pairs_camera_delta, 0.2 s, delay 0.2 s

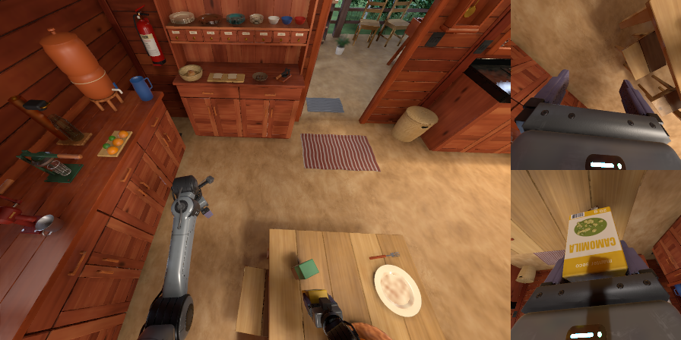R 247 520 695, -3 12 99, -100 5 -4, 78. L -235 165 773, 4 52 85, 63 65 -43, 94. Base. Camera 1131, 0 -55 -83

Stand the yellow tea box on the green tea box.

R: position x=-3 y=-80 z=-22 rotation rx=+0.3 ry=-7.5 rz=-11.3 grip=-5 | L: position x=+0 y=+0 z=+0 | base forward=+0 left=+0 turn_left=+0.0
